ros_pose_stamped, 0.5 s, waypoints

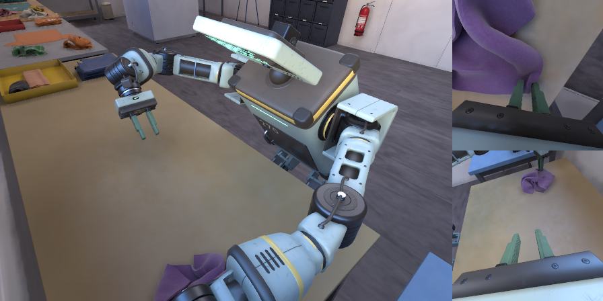R 546 -140 190, 1 74 -67, 100 -1 1, 32. L 700 386 16, 0 0 -100, -20 98 0, 18. Base. Camera 750 516 626, -48 -63 -61, -80 60 0
right_pose: {position: {x: 0.5462, y: -0.1405, z: 0.1900}, orientation: {x: -0.650, y: -0.642, z: -0.291, w: 0.283}}
right_gripper: {position: 0.0317}
left_pose: {position: {x: 0.6996, y: 0.3858, z: 0.0160}, orientation: {x: -0.101, y: 0.995, z: -0.001, w: 0.002}}
left_gripper: {position: 0.0176}
base: {forward: 0.0000, left: 0.0000, turn_left: 0.000}

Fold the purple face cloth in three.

right_pose: {position: {x: 0.5466, y: -0.1406, z: 0.1899}, orientation: {x: -0.650, y: -0.642, z: -0.291, w: 0.283}}
left_pose: {position: {x: 0.7009, y: 0.3785, z: 0.0145}, orientation: {x: -0.100, y: 0.995, z: 0.000, w: 0.001}}
left_gripper: {position: 0.0065}
base: {forward: 0.0000, left: -0.0002, turn_left: 0.000}
